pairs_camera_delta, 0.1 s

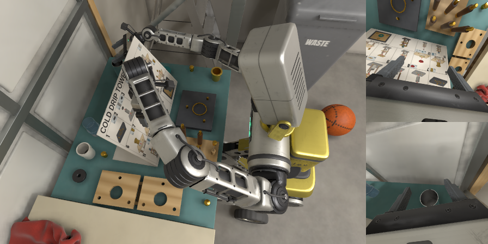R -333 -334 1115, -87 33 37, -14 -88 46, 84. L -117 -45 801, 5 45 89, -18 88 -44, 110. Base. Camera 971, -5 -45 -89

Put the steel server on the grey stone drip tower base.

R: position x=+1 y=+10 z=+19 rotation rx=+0.1 ry=+0.1 rz=+0.1 | L: position x=+0 y=+0 z=+0 | base forward=+0 left=+0 turn_left=+0.0
